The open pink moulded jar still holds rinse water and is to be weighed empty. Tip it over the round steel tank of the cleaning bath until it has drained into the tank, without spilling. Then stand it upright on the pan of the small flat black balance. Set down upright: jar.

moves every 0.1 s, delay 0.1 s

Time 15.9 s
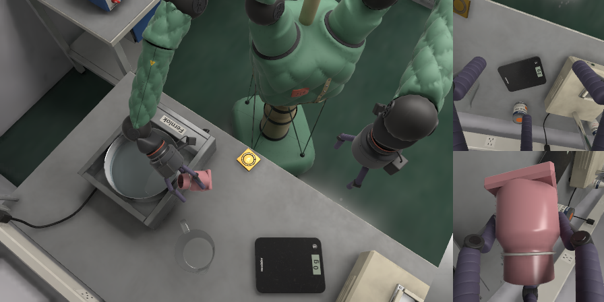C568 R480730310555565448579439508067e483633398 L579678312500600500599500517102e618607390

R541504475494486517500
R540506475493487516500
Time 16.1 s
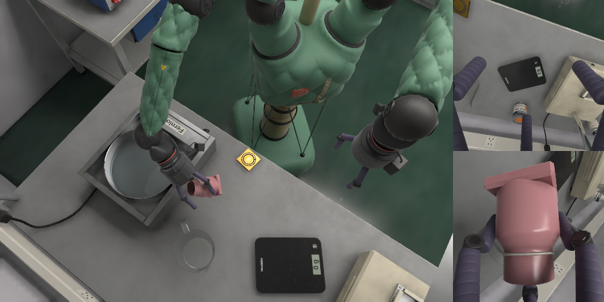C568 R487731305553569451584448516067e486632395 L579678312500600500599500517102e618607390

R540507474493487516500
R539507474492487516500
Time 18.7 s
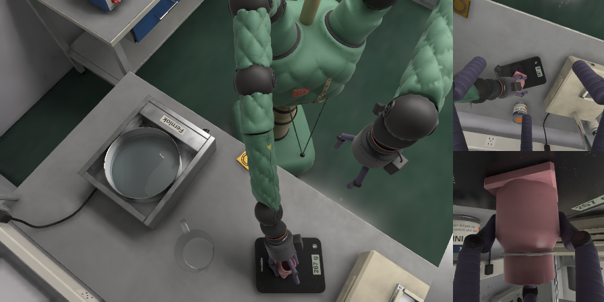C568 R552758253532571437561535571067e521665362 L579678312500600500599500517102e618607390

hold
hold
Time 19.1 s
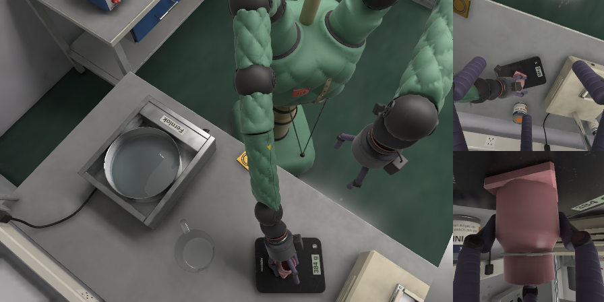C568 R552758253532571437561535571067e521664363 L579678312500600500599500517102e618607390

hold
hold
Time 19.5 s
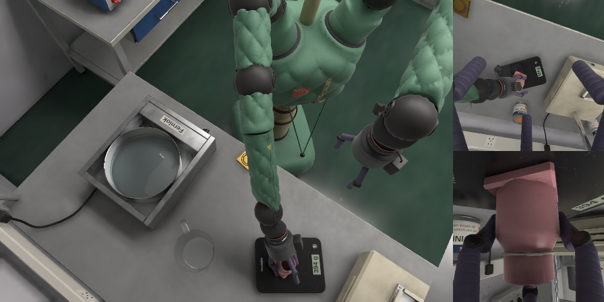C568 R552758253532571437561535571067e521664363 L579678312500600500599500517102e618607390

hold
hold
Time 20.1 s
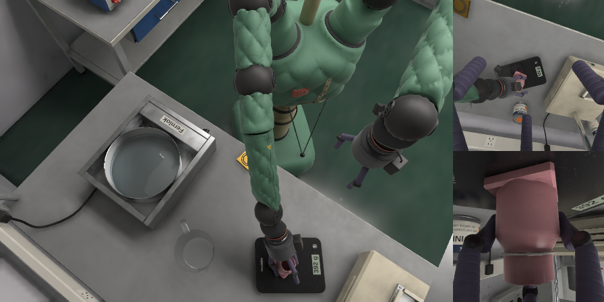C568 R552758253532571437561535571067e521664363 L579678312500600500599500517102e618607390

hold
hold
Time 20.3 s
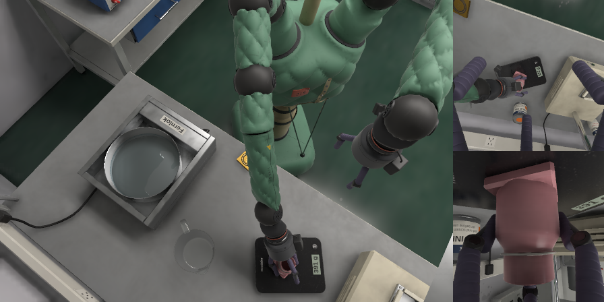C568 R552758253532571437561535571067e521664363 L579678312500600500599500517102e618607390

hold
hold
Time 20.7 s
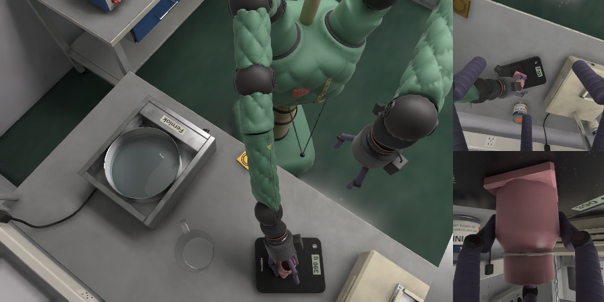C568 R552758253532571437561535571067e521664363 L579678312500600500599500517102e618607390

hold
hold
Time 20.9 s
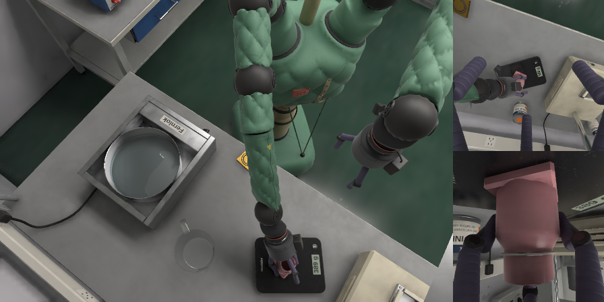C568 R552758253532571437561535571067e521664363 L579678312500600500599500517102e618607390

hold
hold
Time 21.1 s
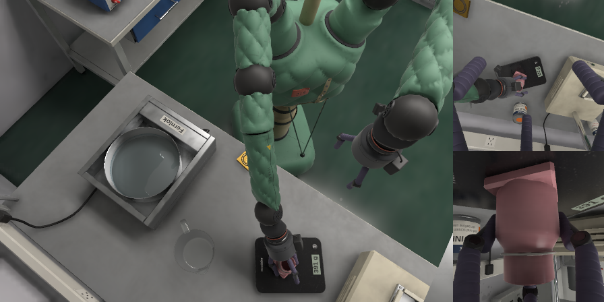C568 R552758253532571437561535571067e521664363 L579678312500600500599500517102e618607390

hold
R501500502500500500531
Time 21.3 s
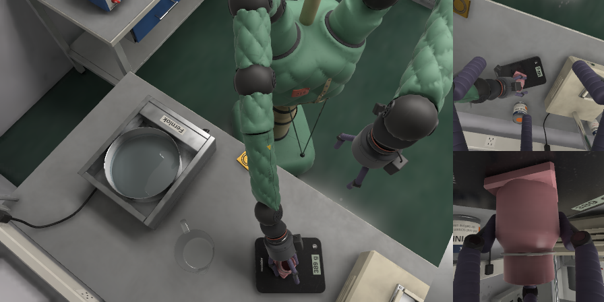C568 R552758253532571437561535571067e521664363 L579678312500600500599500517102e618607390

hold
hold
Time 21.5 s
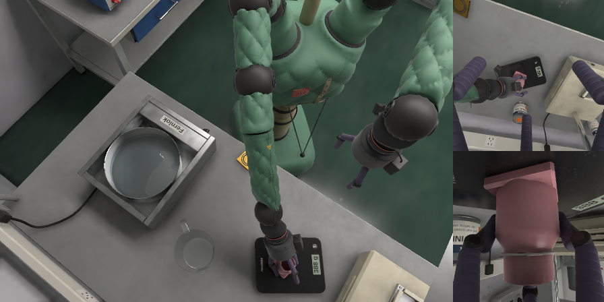C568 R552758253532571437561535571067e521664363 L579678312500600500599500517102e618607390

hold
hold
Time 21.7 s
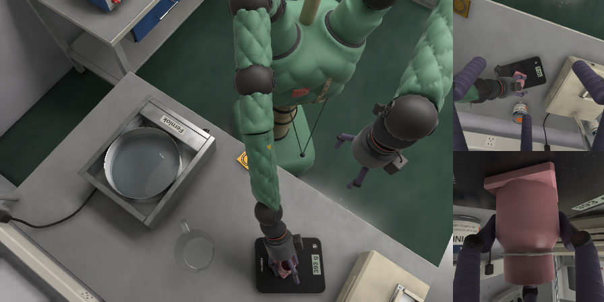C568 R552758253532571437561535571067e521664362 L579678312500600500599500517102e618607390

hold
hold
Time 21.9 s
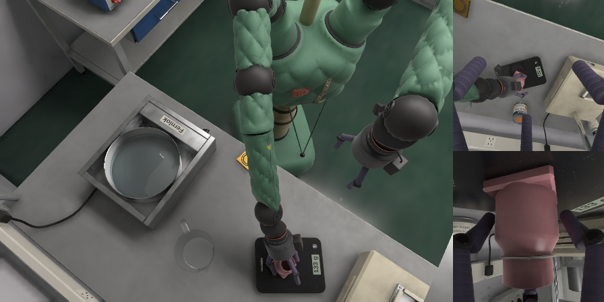C568 R552759253532571437561535571090e521665363 L579678312500600500599500517102e618607390

hold
R500496503
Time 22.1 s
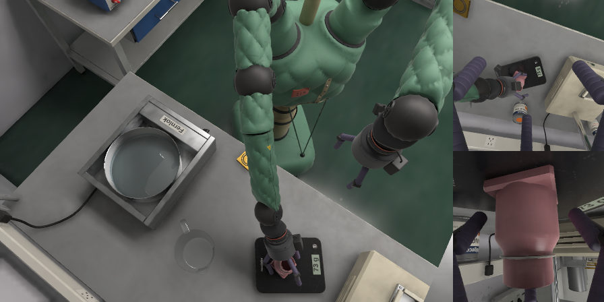C568 R552758253532571437561535571098e521665363 L579678312500600500599500517102e618607390

R498489507
R494480513
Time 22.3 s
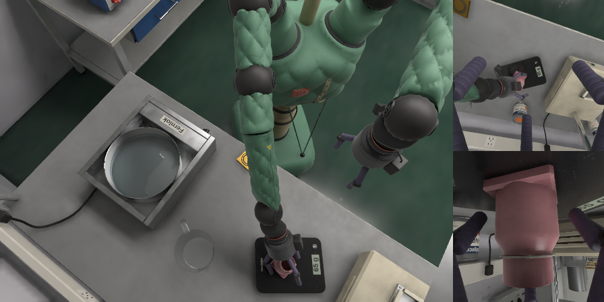C568 R552758253532571437561535571098e521665363 L579678312500600500599500517102e618607390

R492472518
R490468522e492476519
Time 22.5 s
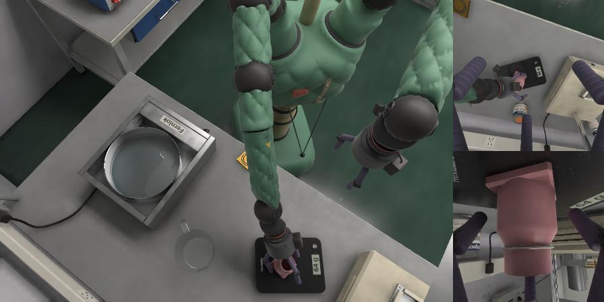C568 R551756254532571437561535571098e521662364 L579678311500600500599500517102e618607390

R489464524e491472522
R488462525e490469524
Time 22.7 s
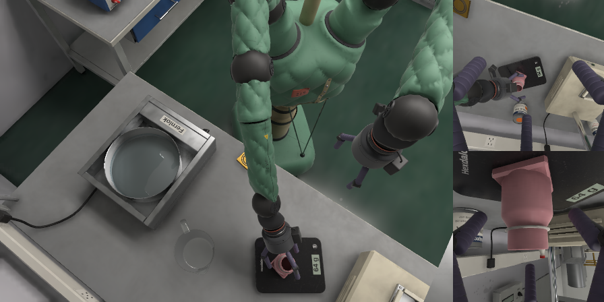C568 R549750258532571437561535571098e519657368 L579678312500600500599500517102e618607390

R488462525e489467521
R489465523e490469520
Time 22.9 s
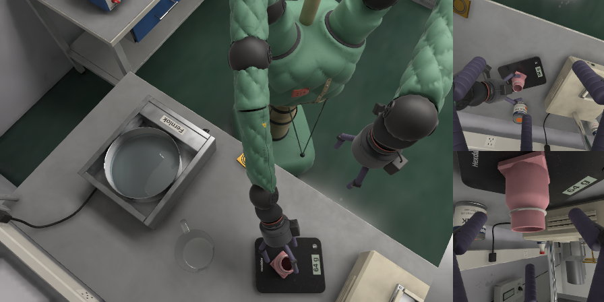C568 R547744262532571437561536571098e517651373 L579678312500600500599500517102e618607390

R491469521e491472517
R493474518
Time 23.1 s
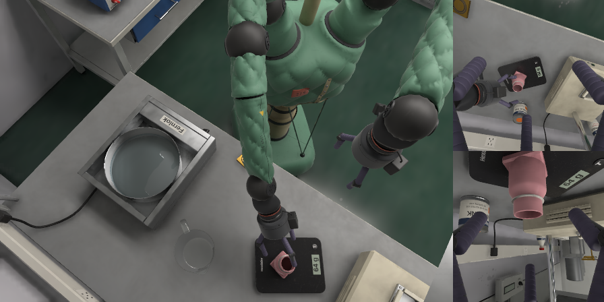C568 R545738266532571437561536571098e516645377 L579678312500600500599500517102e618607390

R496483512
hold
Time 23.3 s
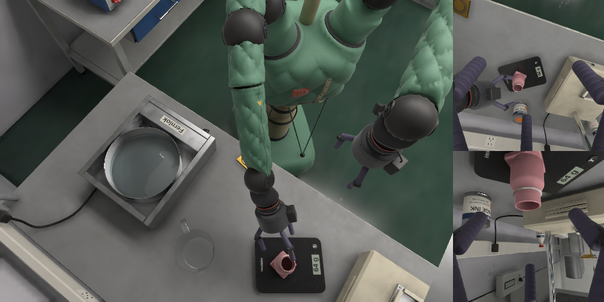C568 R543733270532571437561535571098e514641381 L579678312500600500599500517102e618607390

R500497502
hold
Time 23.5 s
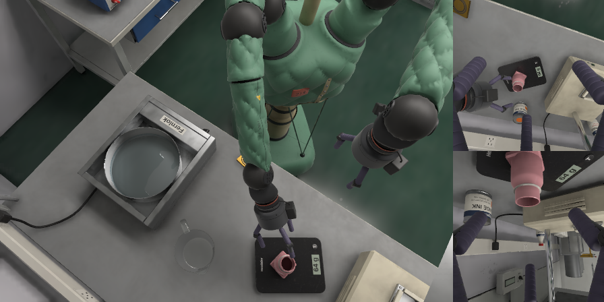C568 R543731271532571437561535571098e514639382 L579678312500600500599500517102e618607390

hold
hold
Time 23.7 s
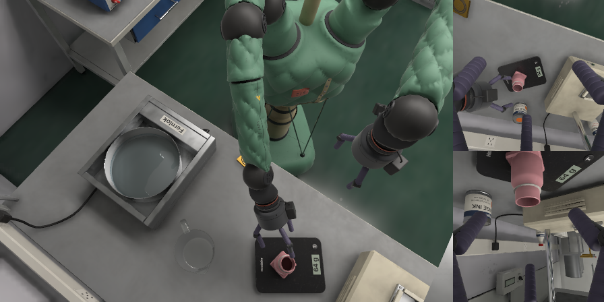C568 R543731271532571437561535571098e514639382 L579678312500600500599500517102e618607390

hold
hold
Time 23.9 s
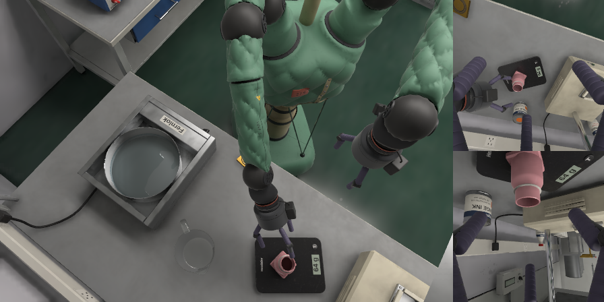C568 R543731271532571437561535571098e514639382 L579678312500600500599500517102e618607390

hold
hold
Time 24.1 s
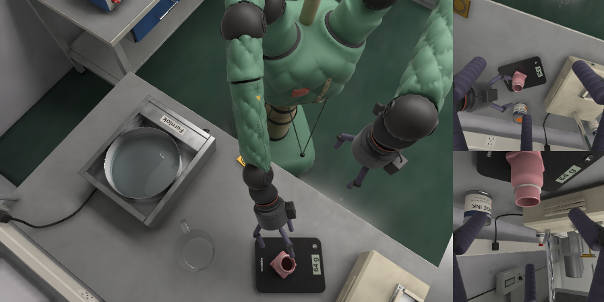C568 R543731271532571437561535571098e514639382 L579678312500600500599500517102e618607390

hold
hold
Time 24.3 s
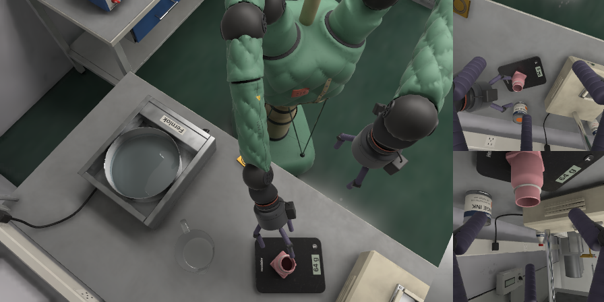C568 R543731271532571437561535571098e514639382 L579678312500600500599500517102e618607390

hold
hold
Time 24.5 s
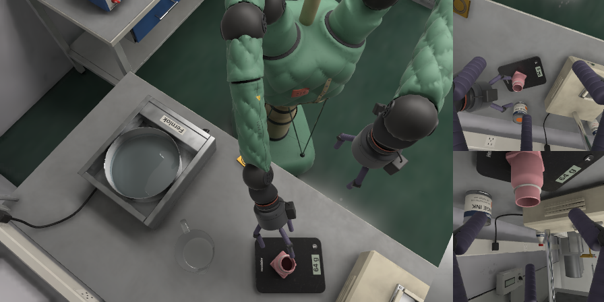C568 R543731271532571437561535571098e514639382 L579678312500600500599500517102e618607390

hold
hold
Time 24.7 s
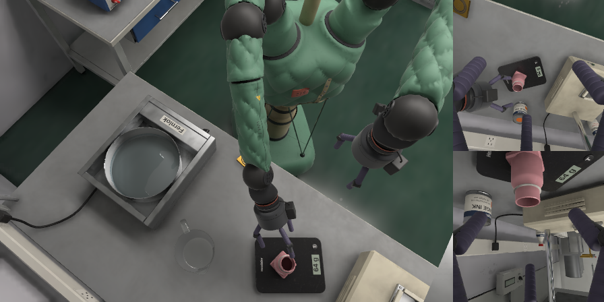C568 R543731271532571437561535571098e514639382 L579678312500600500599500517102e618607390

hold
hold
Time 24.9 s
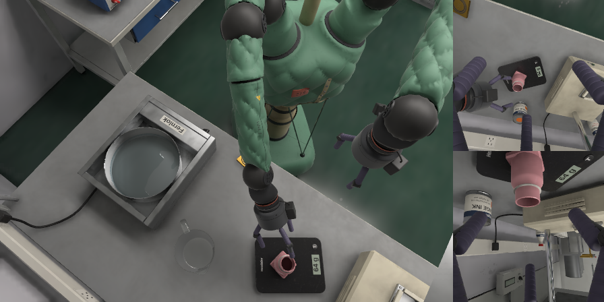C568 R543731271532571437561535571098e514639382 L579678312500600500599500517102e618607390

done
